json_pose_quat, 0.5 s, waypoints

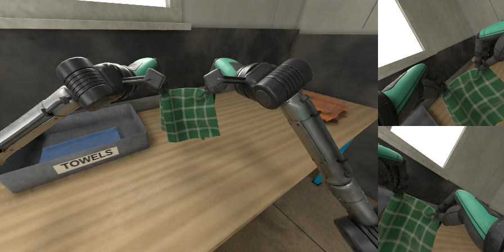R 607 -60 305, 62 29 -73, 74 11 67, 0, tips 19 39 125, 22 52 126, 7 47 125, -13 47 121, -28 49 109. L 606 74 306, 62 -30 -72, -73 10 -67, 0, tips 17 -40 125, 20 -54 127, 4 -49 126, -13 -47 122, -27 -49 109. Base. Head 0 21. Camera 187 0 443, 84 0 -54, 0 -100 0
{"right": {"position": [0.607, -0.060, 0.305], "rotation": [0.161, 0.581, 0.726, 0.331], "gripper": 0.000, "thumb": [0.019, 0.039, 0.125], "index": [0.022, 0.052, 0.126], "middle": [0.007, 0.047, 0.125], "ring": [-0.013, 0.047, 0.121], "little": [-0.028, 0.049, 0.109]}, "left": {"position": [0.606, 0.074, 0.306], "rotation": [0.159, -0.581, 0.723, -0.337], "gripper": 0.000, "thumb": [0.017, -0.040, 0.125], "index": [0.020, -0.054, 0.127], "middle": [0.004, -0.049, 0.126], "ring": [-0.013, -0.047, 0.122], "little": [-0.027, -0.049, 0.109]}, "base": [0.000, 0.000, 0.000], "head": [0.001, 0.360]}

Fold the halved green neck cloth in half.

{"right": {"position": [0.607, -0.060, 0.297], "rotation": [0.143, 0.579, 0.729, 0.336], "thumb": [0.021, 0.077, 0.103], "index": [0.018, 0.026, 0.113], "middle": [0.005, 0.038, 0.120], "ring": [-0.013, 0.047, 0.122]}, "left": {"position": [0.606, 0.074, 0.305], "thumb": [0.017, -0.060, 0.118], "index": [0.019, -0.038, 0.120], "middle": [0.005, -0.044, 0.123]}, "head": [0.001, 0.354]}
